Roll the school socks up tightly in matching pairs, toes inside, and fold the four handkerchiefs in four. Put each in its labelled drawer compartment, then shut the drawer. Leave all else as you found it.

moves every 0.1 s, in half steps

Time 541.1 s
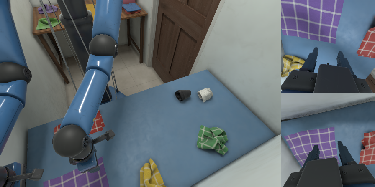C553 R412643257500600500461500592055e391588334 L459643277500600501462500592056e469574356

hold
B502500500
B506500500
B512500500
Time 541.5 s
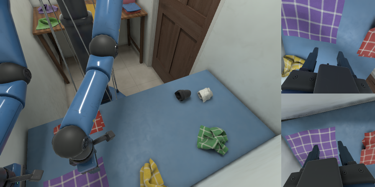C553 R412643256500600500461500592055e392588333 L460643276500600500462500592056e469574355

B518499500
B523499500
B526499500
B527499500
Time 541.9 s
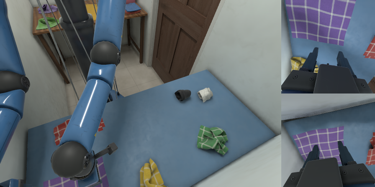C553 R415643247500600500461500592055e395588324 L463643267500600501462500592056e472574346

B526499500
B523500500
B519500500
B514500501
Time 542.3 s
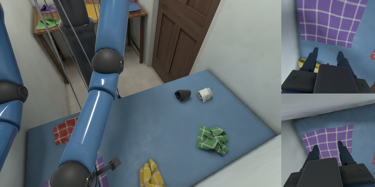C553 R419643236500600501461500592055e398588314 L466643256500600501462499592056e475574336

B508500501
hold
hold
hold
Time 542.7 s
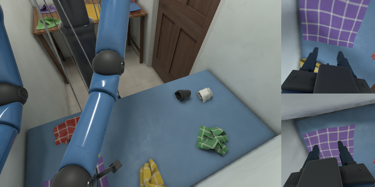C553 R419643235500600500461500592055e399588312 L467643255500600501462500592056e476574334

hold
hold
hold
R500504500 L500504500
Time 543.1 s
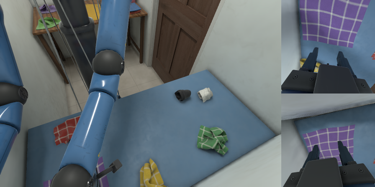C553 R419643235500600500461500592055e399588312 L467643255500600501462500592056e476574334

R499514502e500516500 L499514502e500516500
R499530502e500534500 L499530502e500534500
R500544500e500542500 L500544500e500542500
R501552498e500542500 L501552498e501538498
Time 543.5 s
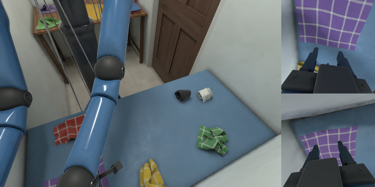C553 R419651235500600500461500592055e399594312 L467651255500600500462500592056e476580334

R500548500e500540500 L500548500e501538498
R499538502e500540500 L500538500e500538500
R499536502e500540500 L500536500e500540500
R499538502e500540500 L500538500e500540500
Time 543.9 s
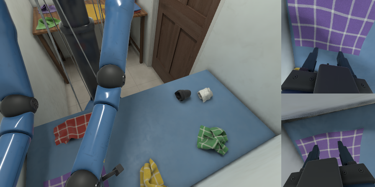C553 R419660235500600500461500592055e399603312 L467660255500600501462500592056e476589333

R500534500e500540500 L500534500e499542502
R500524500e501536498 L500522500e501542503
hold
hold
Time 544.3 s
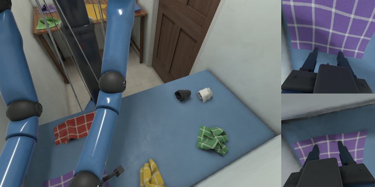C553 R419665235500600500461500592055e399610312 L467665255500600500462500592056e476597334

hold
hold
hold
R499514497500502500500 L500516500500498500500
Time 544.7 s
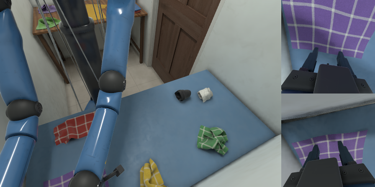C553 R419665235500600500461500592055e399610312 L467665255500600500462500592056e476596334

R499528497500504500500 L498530499
R498532499500506500500 L498532499500496500500
R496528499498506499500 L499528497
R497516501 L500518500498498499500
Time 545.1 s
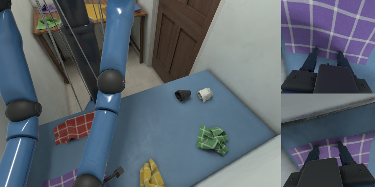C553 R419672235500600500465500593055e398610312 L467672255500600501459500591056e476593332

R499506502
hold
hold
hold
R500502500 L500504500
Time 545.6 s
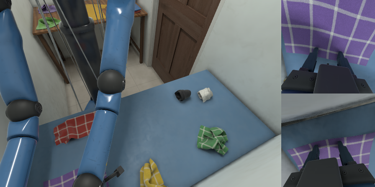C553 R419672235500600500465500593055e398610312 L467672255501600500459500591056e476594332

R500504500 L500506500
R500504500 L500508500
hold
R500506500
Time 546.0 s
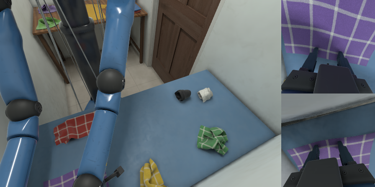C553 R419673235500600500464500593055e398610312 L467673255501600500459500591056e476592331

L500510500
R500508500
hold
hold
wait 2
